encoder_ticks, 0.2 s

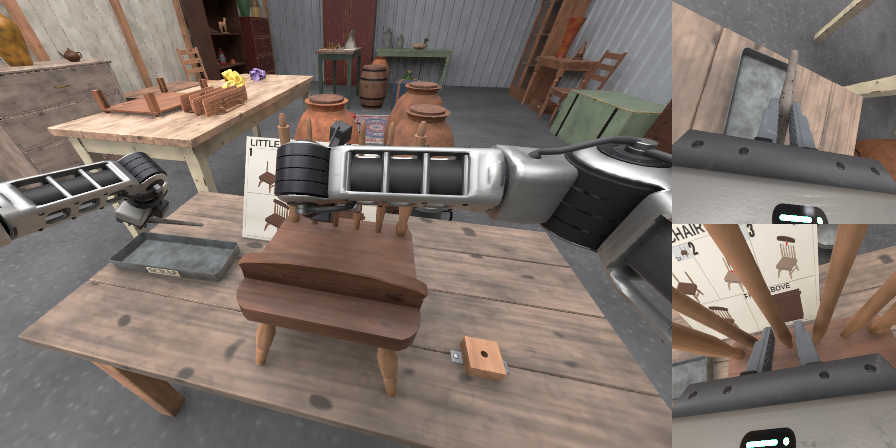R joints 92 4 -91 94 -138 95 95, 528 44 851, 76 -10 -65, -12 -99 0, 27. L joints 81 54 -91 67 -132 74 -66, 578 526 739, 29 57 -77, 95 -7 30, 14. Torso joints 225. Base. Head 5 38. Camera 126 8 1111, 79 7 -62, 9 -100 0
3094,2095,1016,3113,481,3125,3125,27,2966,2666,1018,2812,545,2889,1299,14,225,0,0,2048,2106,2480

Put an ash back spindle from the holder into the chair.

3108,2109,1033,3169,499,3145,3122,42,2966,2666,1018,2813,545,2889,1299,0,225,0,0,2048,2107,2480
